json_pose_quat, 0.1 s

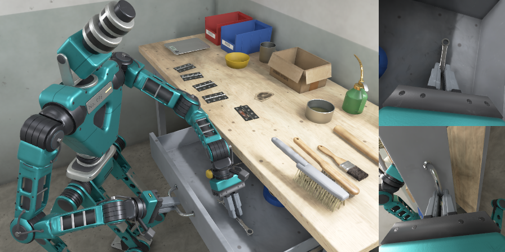R 398 -135 797, 57 71 -41, -31 -28 -91, 11. L 592 -99 786, 40 -36 -84, -67 -74 0, 13. Camera 680 -776 1614, -27 76 -59, 95 32 -2
{"right": {"position": [0.398, -0.135, 0.797], "rotation": [0.517, -0.783, 0.304, -0.164], "gripper": 0.011}, "left": {"position": [0.592, -0.099, 0.786], "rotation": [0.100, 0.895, -0.346, 0.262], "gripper": 0.013}}

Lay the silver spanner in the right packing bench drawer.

{"right": {"rotation": [0.518, -0.784, 0.302, -0.164], "gripper": 0.000}, "left": {"position": [0.595, -0.099, 0.770], "rotation": [0.101, 0.895, -0.345, 0.263], "gripper": 0.000}}
